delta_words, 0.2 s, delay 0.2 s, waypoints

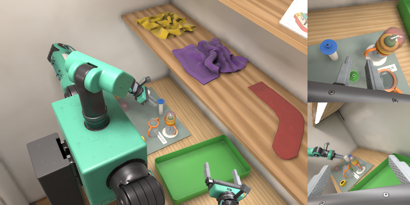R 244 959 623, 0 11 99, 94 35 -4, 110. L -13 1157 1199, 66 75 7, 9 1 -100, 26. Base. Camera 1339, -1 69 72, 100 1 0

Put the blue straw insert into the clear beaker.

R right 0 tipaway 0 L right 27 up 4 away 55 tipnear 1 ccw 16 tipleft 4 open 4 B500500500
